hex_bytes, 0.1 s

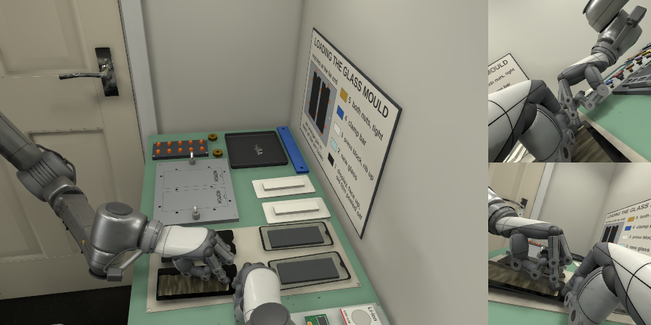R 2 603 430, -29 77 57, 15 -55 82, 0, tips 22 47 87, 18 53 135, 7 47 80, -11 44 72. L -25 601 446, 60 79 -8, -79 61 10, 0, tips 22 -48 87, 18 -53 135, 7 -47 80, -11 -44 71. Base. Camera 611, 1 58 81, 100 -2 0

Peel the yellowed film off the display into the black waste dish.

800800800800800800FFC8008008007FD7E97FA80080080080080080080780C7F7800800800FFF800800800800800800800800800800800800800800800
